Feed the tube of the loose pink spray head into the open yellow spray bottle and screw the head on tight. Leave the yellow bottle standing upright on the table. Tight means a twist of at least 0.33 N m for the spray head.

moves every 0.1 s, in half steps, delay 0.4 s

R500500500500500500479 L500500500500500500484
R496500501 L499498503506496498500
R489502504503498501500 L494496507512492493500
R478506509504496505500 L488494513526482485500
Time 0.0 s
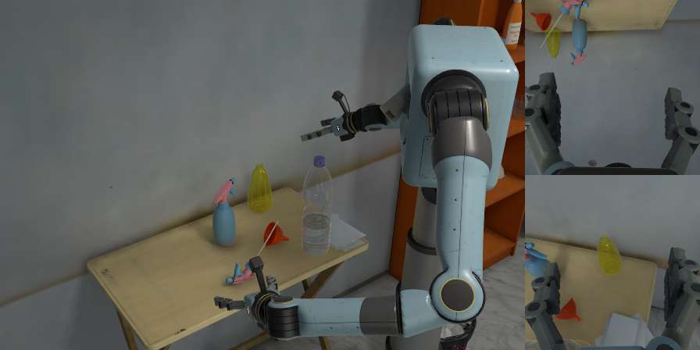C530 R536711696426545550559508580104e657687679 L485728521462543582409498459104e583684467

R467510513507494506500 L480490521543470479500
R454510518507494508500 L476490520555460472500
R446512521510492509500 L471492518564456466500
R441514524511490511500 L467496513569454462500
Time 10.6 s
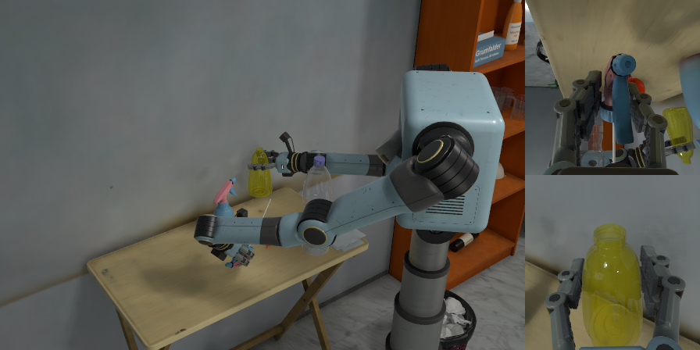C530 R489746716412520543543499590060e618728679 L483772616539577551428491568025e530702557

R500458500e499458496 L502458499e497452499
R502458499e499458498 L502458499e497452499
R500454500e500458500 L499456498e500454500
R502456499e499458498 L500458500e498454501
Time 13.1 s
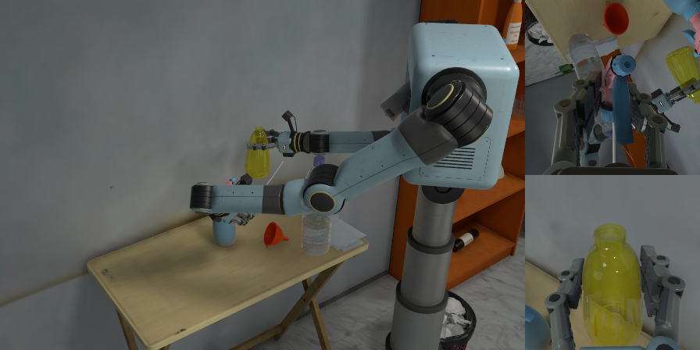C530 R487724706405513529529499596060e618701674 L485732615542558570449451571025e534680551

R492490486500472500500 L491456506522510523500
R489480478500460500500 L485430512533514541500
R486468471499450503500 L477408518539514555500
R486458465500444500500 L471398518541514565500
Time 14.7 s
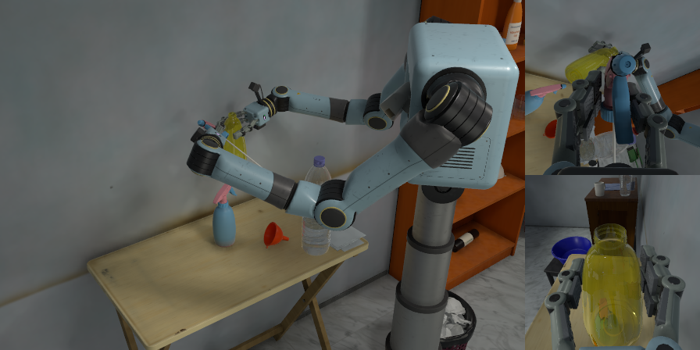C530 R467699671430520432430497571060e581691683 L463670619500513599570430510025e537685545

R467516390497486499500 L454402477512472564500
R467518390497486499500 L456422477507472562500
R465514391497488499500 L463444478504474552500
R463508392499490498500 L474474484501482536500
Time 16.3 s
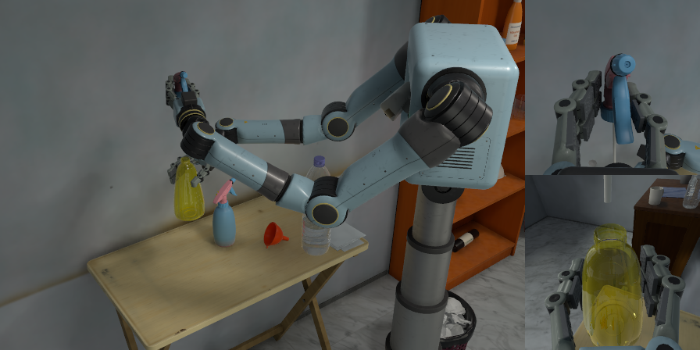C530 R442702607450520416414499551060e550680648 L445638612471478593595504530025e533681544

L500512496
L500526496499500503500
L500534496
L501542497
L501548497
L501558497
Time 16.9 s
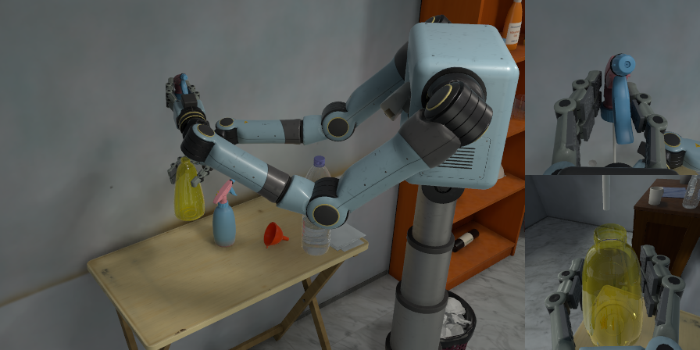C530 R442702608450520416414499551060e550680648 L445641611471478593595504530025e534682543

L503566497
L503572497
L503574497
L503572497
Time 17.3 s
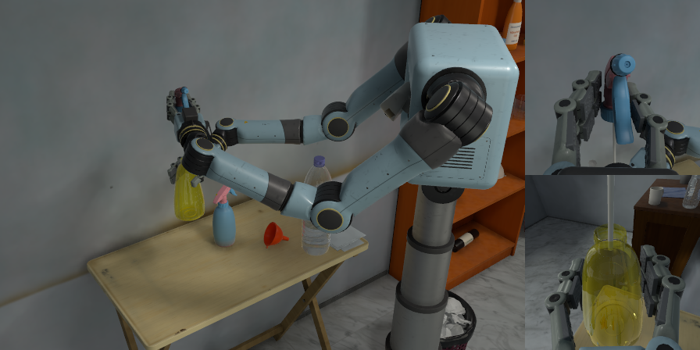C530 R442702608450520416414499551060e550680648 L445651611472478593595505530025e536685542

L501570497497500499500
L501566497
L502558499
L502546499
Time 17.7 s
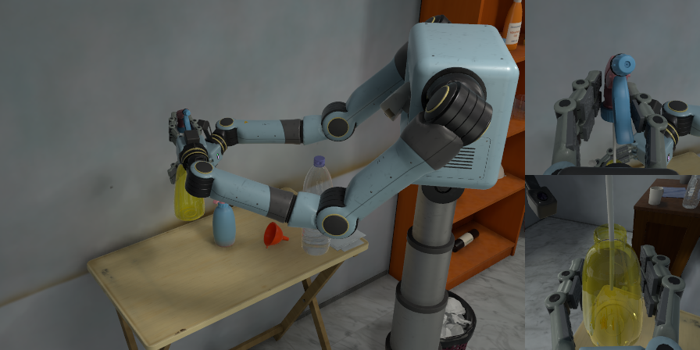C530 R442702608450520416414499551060e550680648 L445666610472478593595505530025e539687541

L500530500
L500514500
hold
hold
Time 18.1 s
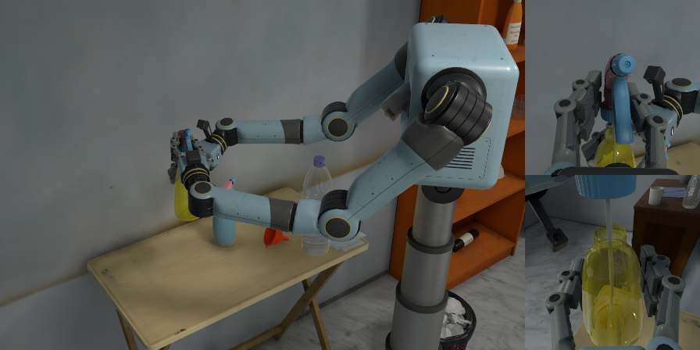C530 R442702608450520416414499551060e550680648 L445678610472479593595505530025e539688540

hold
hold
hold
L503498501
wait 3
L500502500
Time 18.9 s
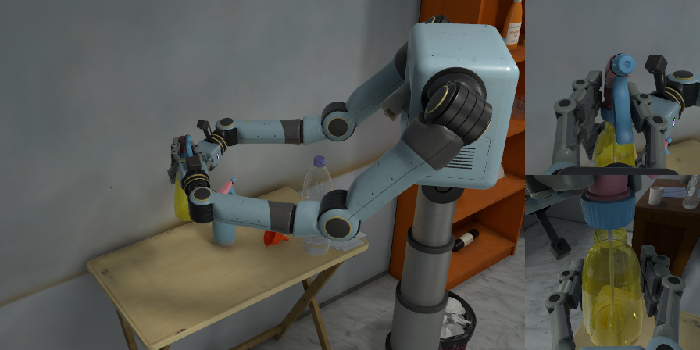C530 R442702607450520416414499551060e550680648 L445680610471479594595505530025e539688540

L500506500
L500508500
L500510500
L502510499
L502510499
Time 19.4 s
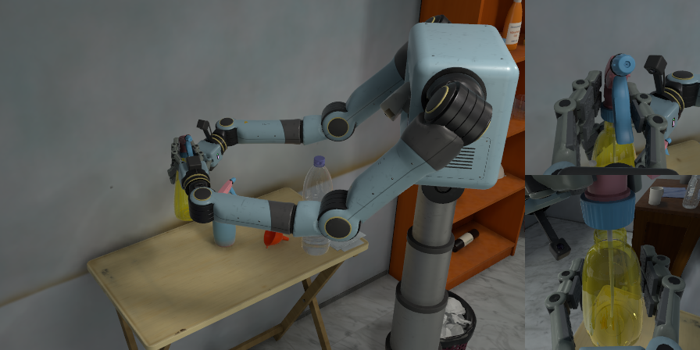C530 R442702607450520416414499551060e550680648 L445680610471479594595505530025e539688540

L502508499
L500508500
L500506500
L502504499
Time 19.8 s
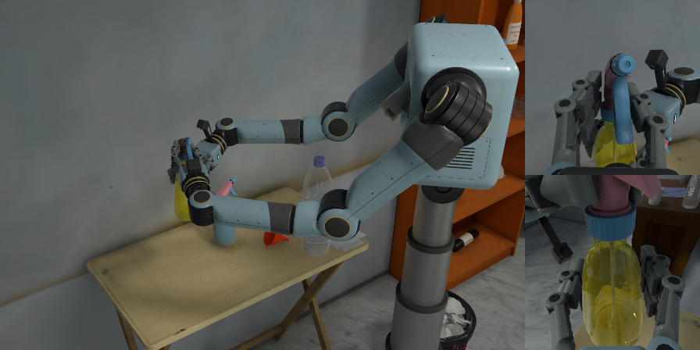C530 R442702608450520416414499551060e550680648 L445682610471479594595505530025e539688540

L502502499
hold
R501498502500500500500
hold
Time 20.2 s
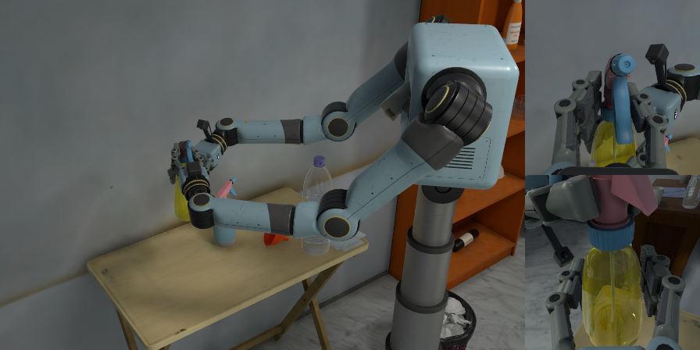C530 R442702607450520416414499551059e550680648 L445684610471479594595505530025e539688540

hold
L502500499500500500537
hold
hold
hold
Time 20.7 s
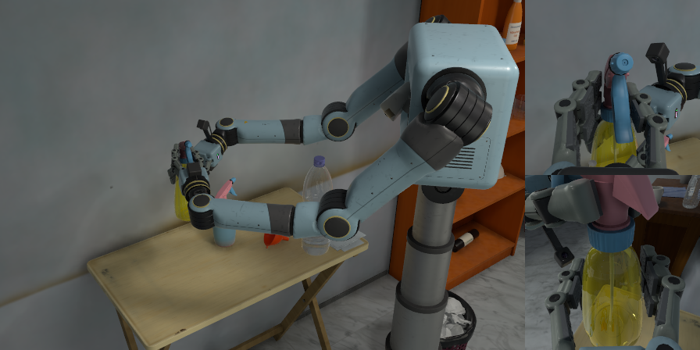C530 R442702608450520416414498550059e550680648 L445684610471479593595505530025e539688540

hold
hold
L502500495
L506502487
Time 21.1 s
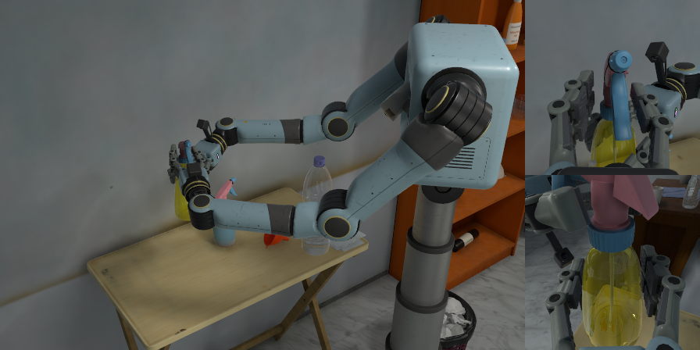C530 R442702608450520416414498551059e550680648 L445684610471479593595505530062e539688540

L512506470
L517508450
L520514436
L522516431500500500500
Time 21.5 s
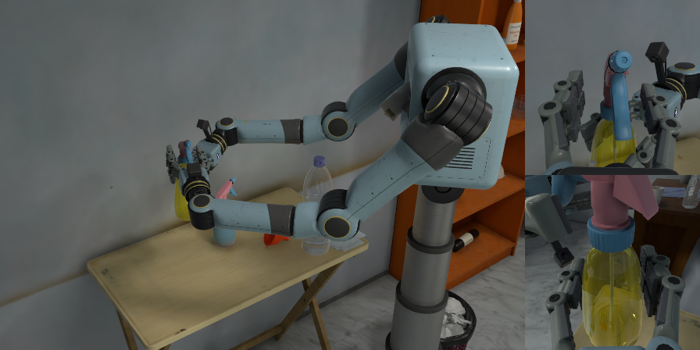C530 R442702608450520416414499551059e550680648 L445684609471479593595505530062e539688539

R506502504500498500500 L525522428495498498500
R516506513500494500500 L528526424490494496500
R535512529500490500500 L531530421484492493500
R556520549500484500500 L534534422482490492500
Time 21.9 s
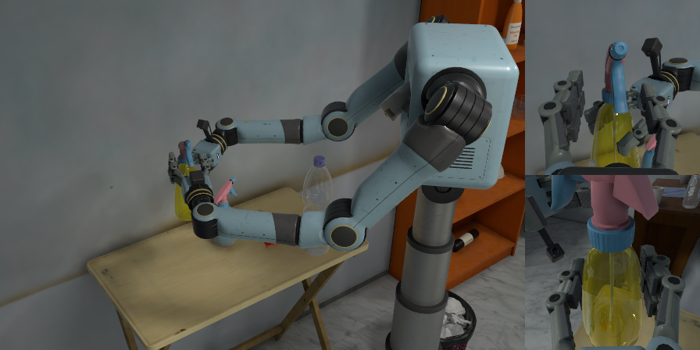C530 R442702608450520416414499550059e550680648 L448687599471479593595505530062e544692531

R575528563500480500500 L532538423479490491500
R588534570500478500500 L532538423479490491500
R595536572500480500500 L531538421477488492500
R597540571500484500500 L533538420477488492500
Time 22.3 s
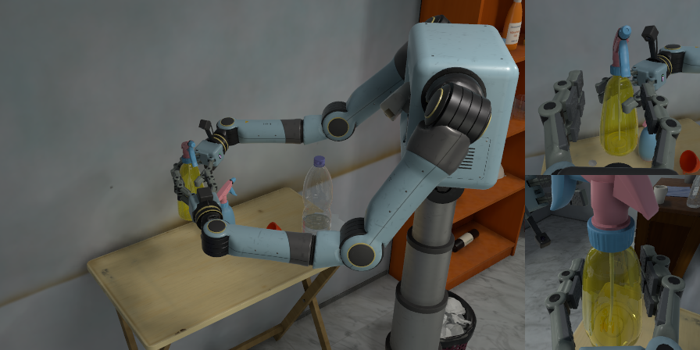C530 R447704611454521414411498546059e552682652 L454692583466489593594504534062e554698519

R595542572498488501500 L532536423479490491500
R594546574 L529536428481490490500
R587546579497498499500 L524530441484490493500
R580544587499504498500 L520520458488494496500
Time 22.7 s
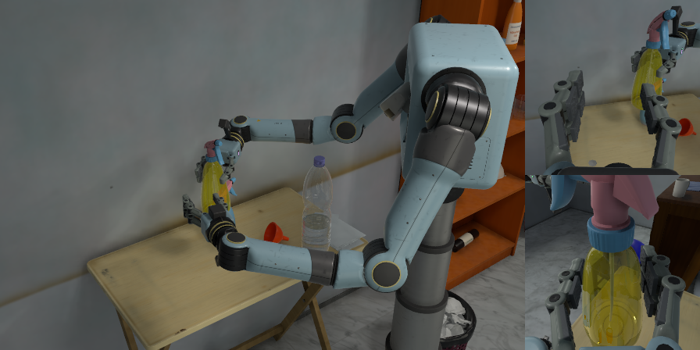C530 R467712627467521408406498533059e563689661 L461701565458508590591504542062e564699504

R568540596500510500500 L512510476492496497500
R557540604500518500500 L504504490
R545540609500526500500
R536542613500532500500
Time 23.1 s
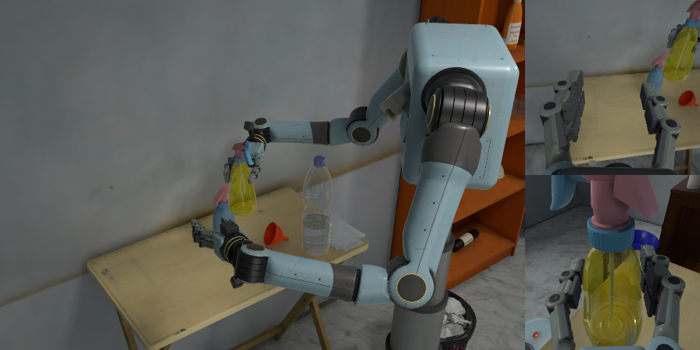C530 R482720640469521407405499531059e577694672 L466707554453519586588505547062e572697492

R530546613500538500500
R524554613500546500500
R522564605500550500500
R526574593501554502500
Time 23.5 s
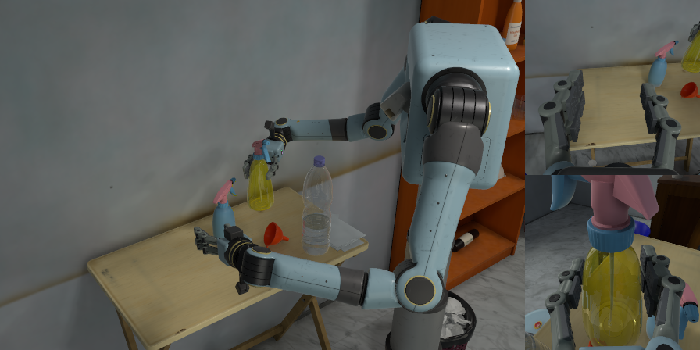C530 R493728662456521412410498544059e590695683 L467708552453522585588505548062e572697490

R530584576500552500500
R531590557502548499500
R527586536501538497500
R520574522501526497500
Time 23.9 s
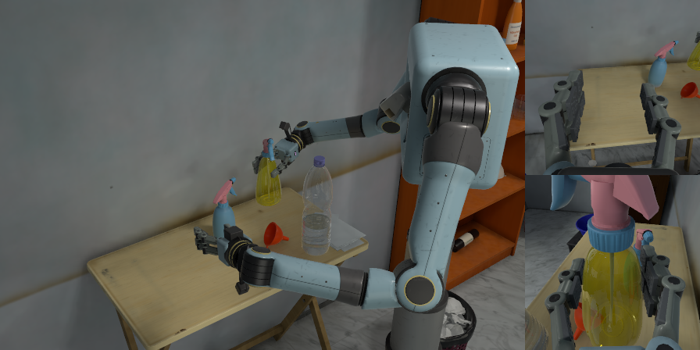C530 R498740684432520429428499569059e601694688 L467708552453522585588505548062e572697490

R511556511499514498500
R503538503500506500500
R500522500
R499510498
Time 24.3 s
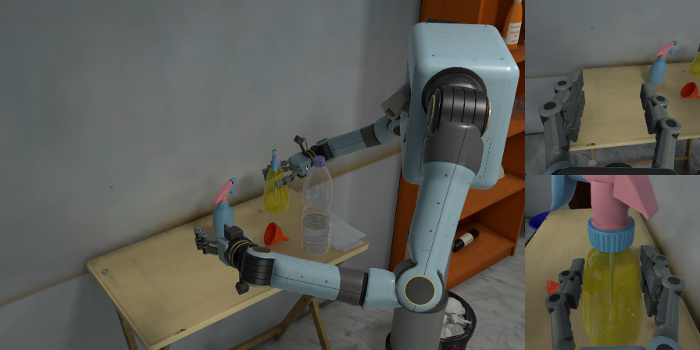C530 R504756694414520453451499587059e604697685 L467708552453522585588505548062e572697490

R499504498
hold
hold
R502500499
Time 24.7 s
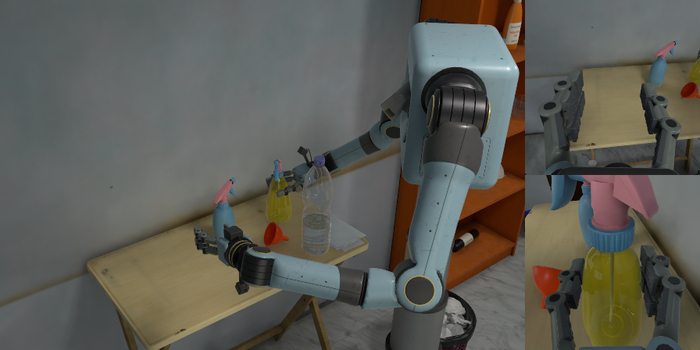C530 R504764695412520456455499589059e598696683 L467708552453522585588505548062e572697490

hold
hold
hold
R500500500499500498528
hold
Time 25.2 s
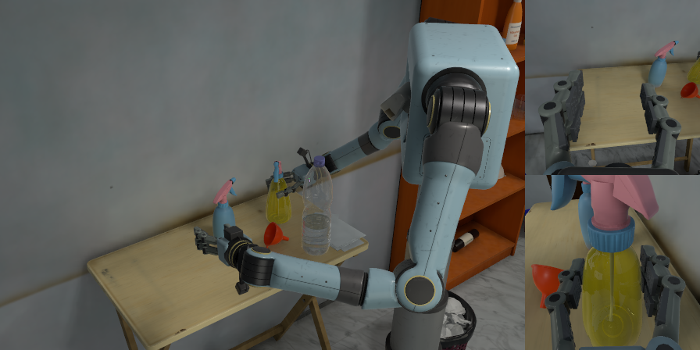C530 R504764695412520456455498589059e598696683 L467708552453522585588505548062e572697490

R500498500500500500500
hold
hold
hold
R506498504
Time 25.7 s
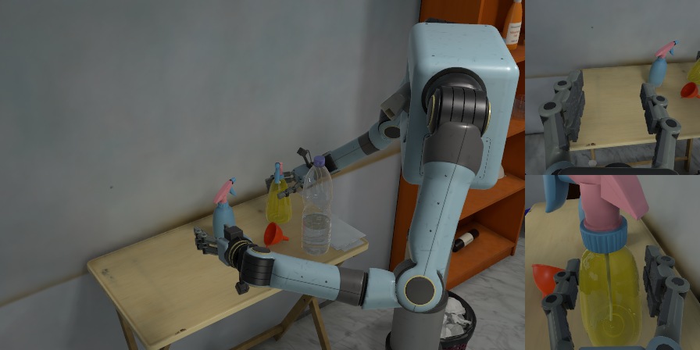C530 R504764695413521456455499589081e598696683 L467708552453522585588505548062e572697490

R514496507
R530490516500502500500
R546484523497504499500
R557474535489514500500
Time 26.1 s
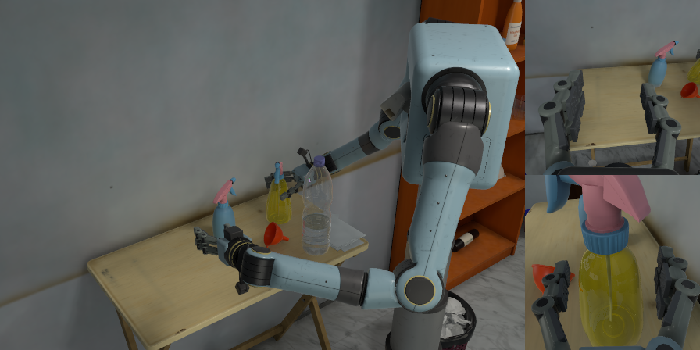C530 R505764695412520456455499589088e598696683 L467708552453522585588505548062e572697490

R563464546476528499500
R554460556468544495500
R537464567469556487500
R515474571476562477500
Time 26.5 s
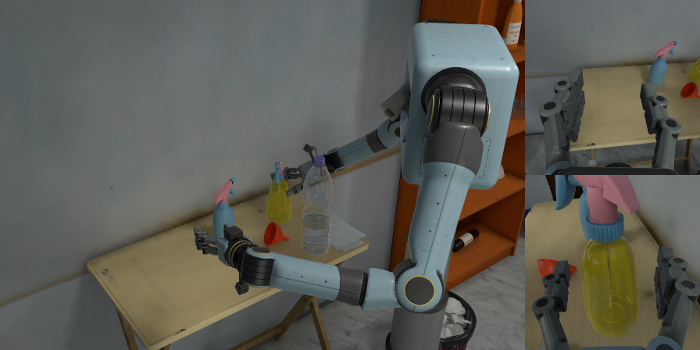C530 R514760701410519461461503592088e610696686 L467708552453522585588505548062e572697490

R498486572484562472500
R489490560492556473500
R490490545496548478500
R492492529497540482500
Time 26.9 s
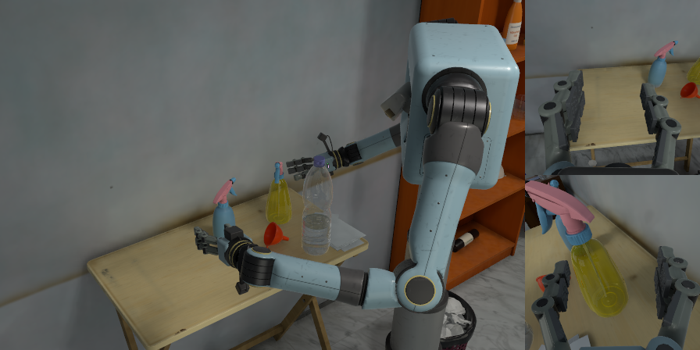C530 R520754714404526492499524597088e631692689 L467708551453522585588505548062e572697490

R491490527499536486500
R489482526494544485500
R485470523488556485500
R483466507475566486500
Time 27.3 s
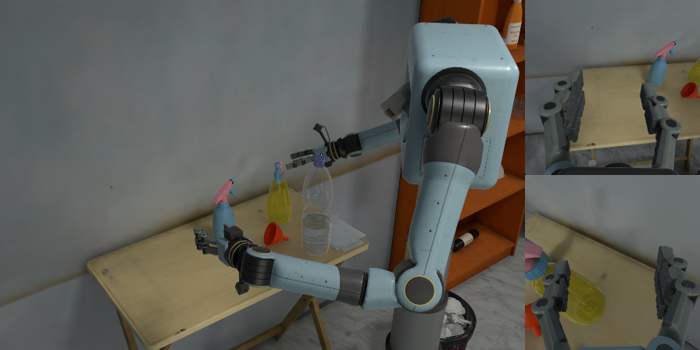C530 R519752722410539518529525592088e637690690 L467708552453522585588505548062e572697490

R481464490465568488500
R477468475455564485500
R474470461448558484500
R473472448446548478500
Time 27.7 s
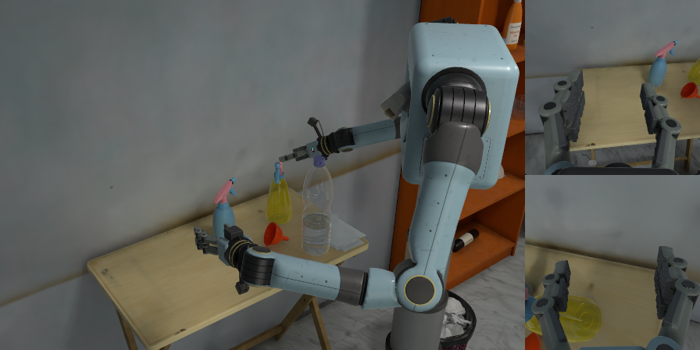C530 R517747726426551543562528573088e634693687 L467708552452522585588505548062e572697490

R476472439444540473500
R480472435444530466500
R484470433444524462500
R489466433447518459500
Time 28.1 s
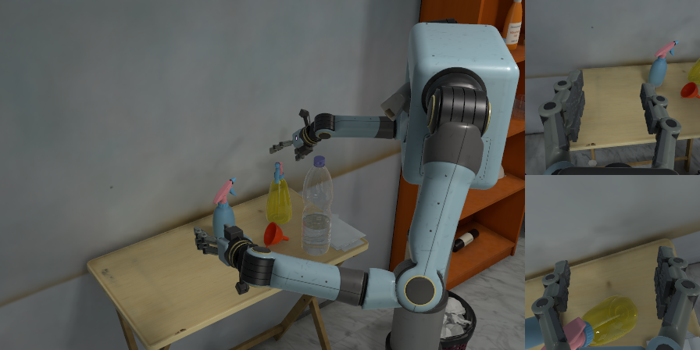C530 R513741719452574547587537531088e620698682 L467708552452522585588505548062e572697490

R491460435451514457500
R493462445460510464500
R495468459470506473500
R497480475481502484500
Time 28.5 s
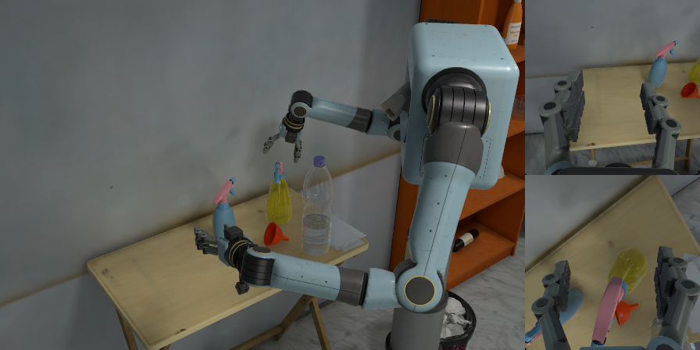C530 R510735704483597518599517501088e599697682 L467708552452522585588505548062e572697490

hold
hold
hold
R501520497500500500466
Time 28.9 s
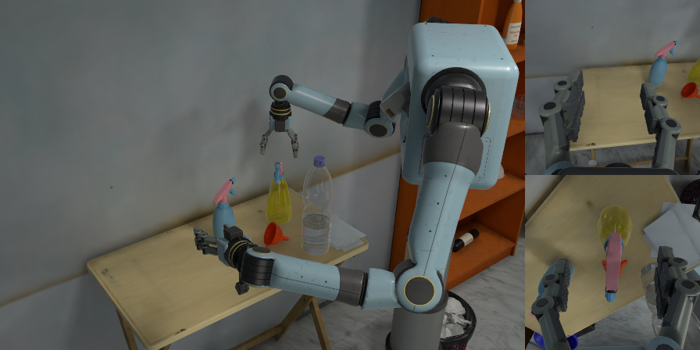C530 R509730697500600500600500496088e585694681 L467708552452522585588505548062e572697490

R501542497501502502500
R503560497
R502562499
R502554499
R501536497
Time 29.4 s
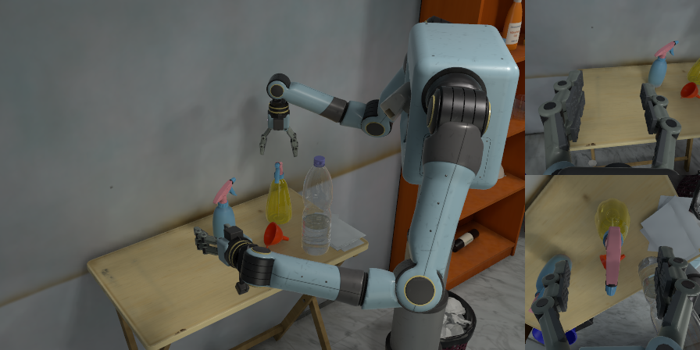C530 R509734697500600499600500496076e585694680 L467708552452522585588505548062e572697490

R499516498
hold
hold
hold
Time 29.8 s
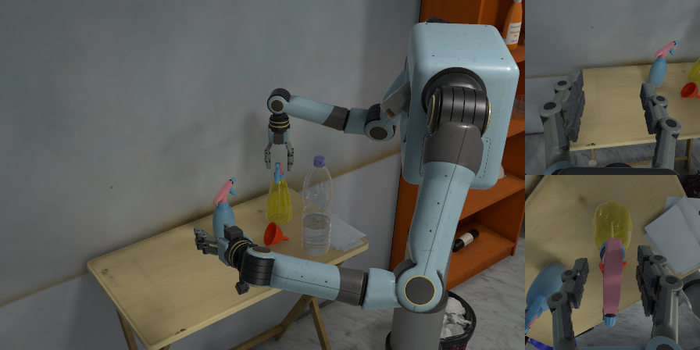C530 R509744696499600500600501495054e587696678 L467708552453522585588505548062e572697490

hold
R503500501500500500460
R503500501500500500460
R500498500500500500460
R500498500500500500460
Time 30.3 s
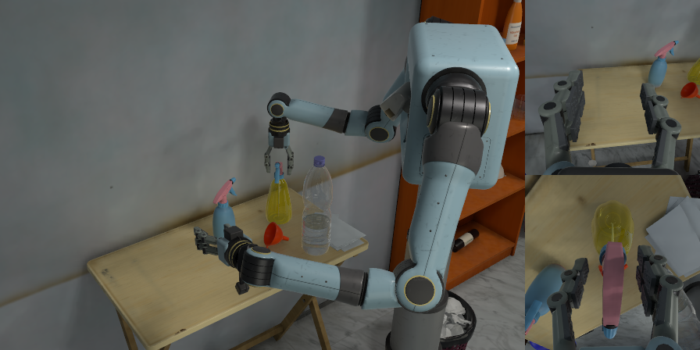C530 R509745696499600500600501495054e587696677 L467708552453522585588505548062e572697490

R500498500500500500470
hold
R500500500
hold
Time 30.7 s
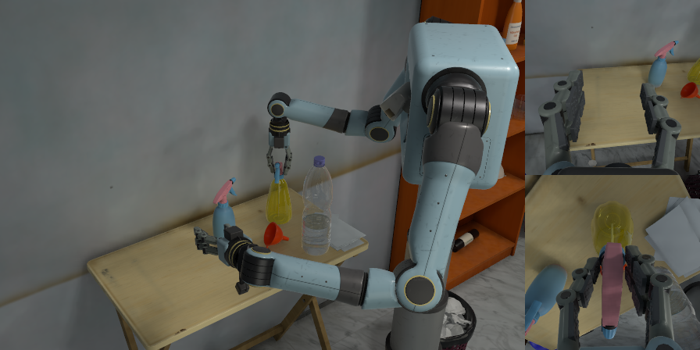C530 R509745696499600500600501495021e587696678 L467708552453522585588505548062e572697490

hold
R500508500
R500514500500504500500
R502516499500530500500
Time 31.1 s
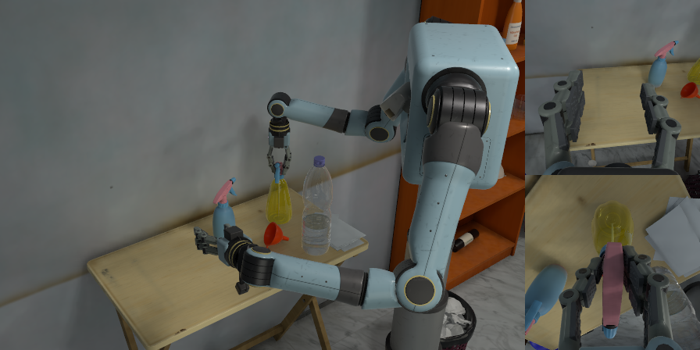C530 R509745696499600500600501495021e587696678 L467708552453522585588505548062e572697490

R502516499500564500500
R502516499500594500500
R502518499500610500500
R502518499500616500500
R502516499499618498500
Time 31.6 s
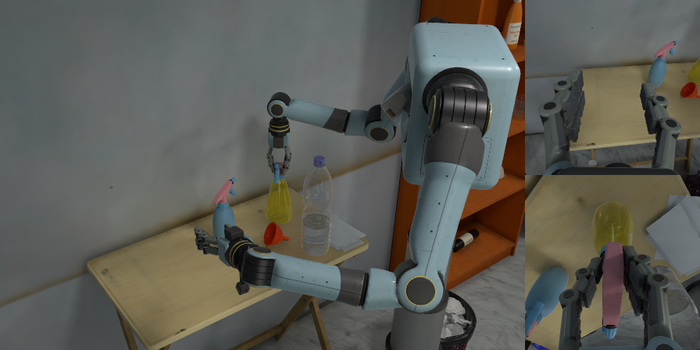C530 R509745696499600500598501482021e586696677 L467708551452522585588505548062e572697490

R502516499499618498500
R502516499499620498500
R502518499500620500500
R502518499498620501500
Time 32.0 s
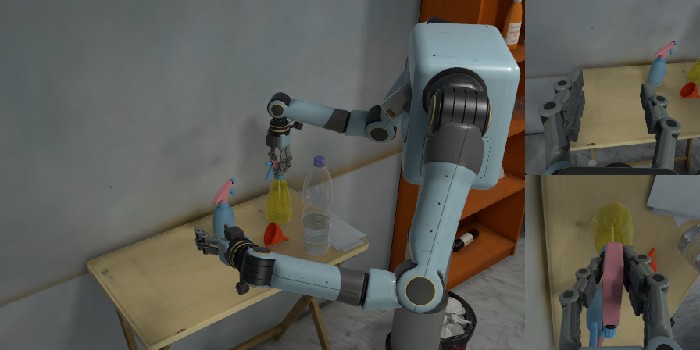C530 R509745696499600500560501420021e586696677 L467708551452522585588505548062e572697490

R502518499497618499500
R502518499497618499500
R501518497497620499500
R501518497498620501500
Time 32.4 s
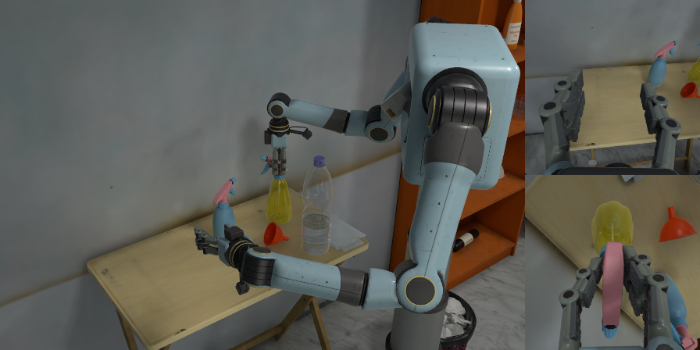C530 R509745697499600501483501402021e586696677 L467708551452522585588505548062e572697490

R501518497498620501500
R501518497498618501500
R501518497498618501500
R501518497498618501500
